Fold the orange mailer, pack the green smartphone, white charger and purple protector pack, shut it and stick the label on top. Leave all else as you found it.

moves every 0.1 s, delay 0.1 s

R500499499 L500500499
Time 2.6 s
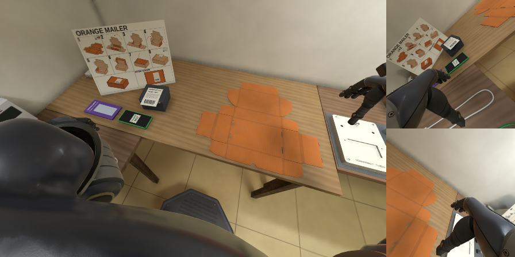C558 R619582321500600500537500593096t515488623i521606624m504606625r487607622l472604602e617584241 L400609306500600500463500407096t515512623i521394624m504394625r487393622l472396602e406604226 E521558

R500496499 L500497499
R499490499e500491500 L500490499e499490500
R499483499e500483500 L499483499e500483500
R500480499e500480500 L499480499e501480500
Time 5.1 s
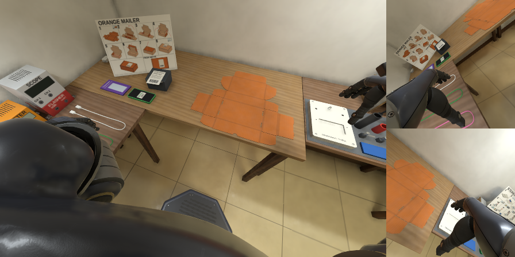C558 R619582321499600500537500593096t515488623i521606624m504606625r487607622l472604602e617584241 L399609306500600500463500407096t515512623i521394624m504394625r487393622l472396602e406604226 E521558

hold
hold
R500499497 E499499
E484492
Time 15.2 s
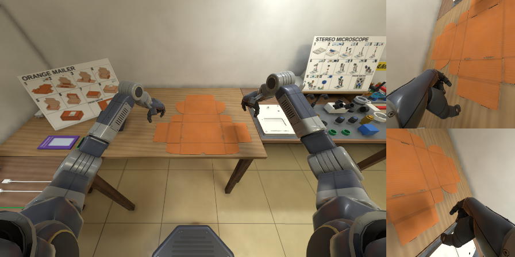C549 R569623387530595500445517582024t516520624i516574625m506543573r490540565l479539559e591589295 L449627387469595504435482426024t516480624i516427625m506457573r490460565l478461559e414594301 E500548

R494516513500491495500t499493500r500500501 L502501516t499507500r500500501
R498504504i500503500 Li500497500
L499499498501500500500
L499499498
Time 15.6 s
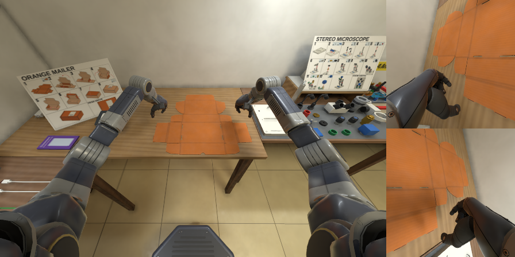C549 R568628390534594502439520577034t515513624i515581625m506543574r490540566l478539559e588588298 L449628392466594503438480424034t515487624i515420625m506457574r490460566l479461560e417592304 E500548

hold
hold
R499499499
L500500499
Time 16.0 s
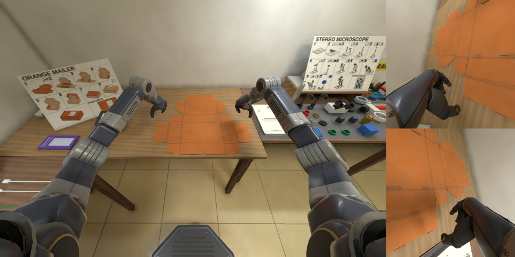C549 R568628390534594503439520577034t515513624i515581625m506543574r490540566l478539559e588588297 L449628392466594503438480424034t515487624i515419625m506457574r490460566l479461560e417592304 E500548

L500500499
hold
hold
R501521498 L502521499
R503539498 L504540499
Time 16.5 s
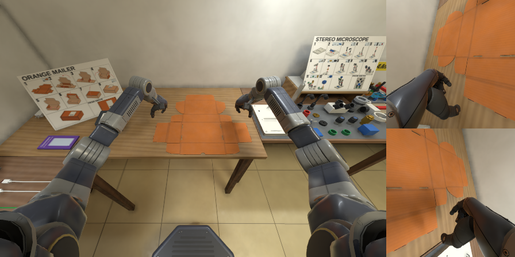C549 R568634390534594502440520577034t515513624i515581625m506543574r490540566l478539559e587590297 L450634392466594503438480424034t515487624i515419625m506457574r490460566l479461560e418593304 E500548

R503536498 L503536499
R501521498500500500500 L501521500
R500513498e499502500 L500513499
R500509498 L500509498
